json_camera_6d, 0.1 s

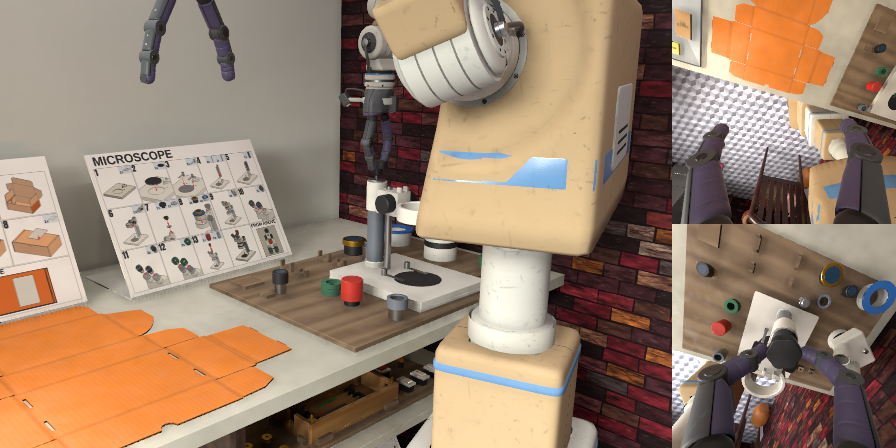R 86 -128 1360, -1 97 24, 48 -20 85, 35, tips 0 -26 145, 0 26 146. L -177 -187 806, -1 97 24, 47 -21 86, 126, tips 0 75 146, 0 -74 147. Base. Camera 452, 1 -97 -24
{"right": {"position": [0.086, -0.128, 1.360], "rotation": [-0.878, -0.122, 0.464, 0.479, -0.204, 0.854], "gripper": 0.035, "thumb": [0.000, -0.026, 0.145], "index": [0.000, 0.026, 0.146]}, "left": {"position": [-0.177, -0.187, 0.806], "rotation": [-0.884, -0.119, 0.451, 0.467, -0.206, 0.860], "gripper": 0.126, "thumb": [0.000, 0.075, 0.146], "index": [0.000, -0.074, 0.147]}, "base": [0.000, 0.000, 0.000]}

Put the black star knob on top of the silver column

{"right": {"position": [0.085, -0.122, 1.361], "rotation": [-0.878, -0.122, 0.463, 0.479, -0.203, 0.854], "gripper": 0.021, "thumb": [0.000, -0.010, 0.140], "index": [0.000, 0.002, 0.138]}, "left": {"position": [-0.177, -0.187, 0.806], "rotation": [-0.884, -0.119, 0.451, 0.467, -0.207, 0.860], "gripper": 0.126, "thumb": [0.000, 0.075, 0.146], "index": [0.000, -0.074, 0.147]}, "base": [0.000, 0.000, 0.001]}
